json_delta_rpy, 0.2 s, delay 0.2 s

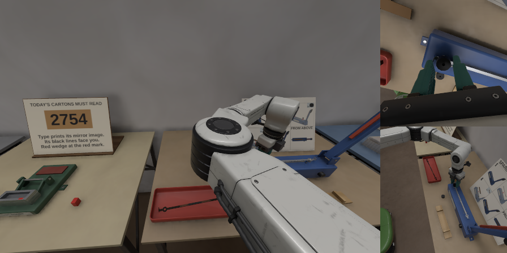R 855 -183 107, 0 0 -100, 41 -91 0, 35. Base. Camera 530 180 512, 83 -14 -54, -17 -99 0

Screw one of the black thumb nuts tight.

{"arm": {"rotation": {"roll": -0.1, "pitch": 0.0, "yaw": 23.1}}}
